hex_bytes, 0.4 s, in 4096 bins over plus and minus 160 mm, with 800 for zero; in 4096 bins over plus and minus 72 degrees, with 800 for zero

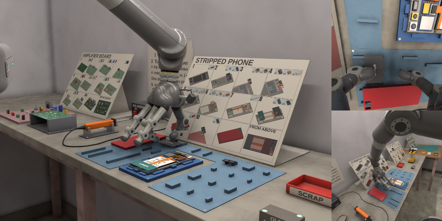R -5 286 1020, -8 99 -7, -73 -10 -67, 44, tips 0 -35 158, 30 125 156, 0 33 160, -30 125 157. Base. Camera 308, 0 19 98, 100 0 0

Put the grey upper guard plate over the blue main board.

7CE7067C588E802805B3B800800800800800800800800800800800800800800800
